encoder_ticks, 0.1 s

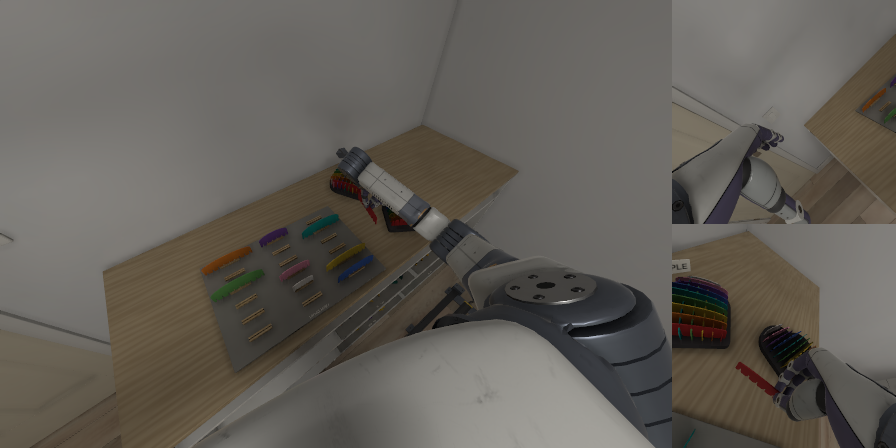R joints 36 35 -30 88 14 -113 102, 565 -386 126, 2 10 -99, 2 -99 -10, 0, tips 16 39 124, 21 52 122, 3 51 123, -10 41 67, -21 38 63. L joints -51 79 97 111 93 -99 10, 357 513 489, 0 0 -100, -100 0 0, 96, tips 15 12 123, 21 -106 124, 4 -106 125, -13 -107 122, -28 -104 102. Torso joints 831. Base. Head -26 50. Camera 119 -34 688, 57 -28 -77, -44 -90 0
2460,2448,1706,3046,2210,761,3208,0,16,39,124,21,52,122,3,51,123,-10,41,67,-21,38,63,1470,2944,3154,3310,3106,923,2160,96,15,12,123,21,-106,124,4,-106,125,-13,-107,122,-28,-104,102,831,0,0,2048,1748,2621

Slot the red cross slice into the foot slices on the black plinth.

2478,2470,1753,2952,2213,762,3242,0,17,49,121,21,47,120,4,47,121,-11,40,67,-21,38,63,1470,2944,3154,3309,3106,922,2160,96,15,12,123,21,-106,124,4,-106,125,-13,-107,122,-28,-104,102,831,0,0,2048,1749,2621
